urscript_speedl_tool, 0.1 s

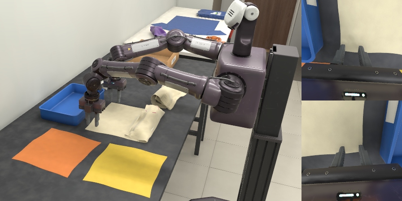R -144 812 1587, 0 100 0, -95 0 30, 33. L -224 812 1341, 0 100 0, 95 0 -30, 32. Base. Camera 845, 3 45 89, 100 -6 0

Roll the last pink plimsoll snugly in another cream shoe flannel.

speedl(in_tool([-0.003, 0.025, 0.065, 0.00, 0.00, 0.00]), a=5) # right
rq_move(177) # right
speedl(in_tool([0.004, -0.019, 0.060, 0.00, 0.00, 0.00]), a=5) # left
rq_move(181) # left
set_base([0.000, 0.000, 0.00])
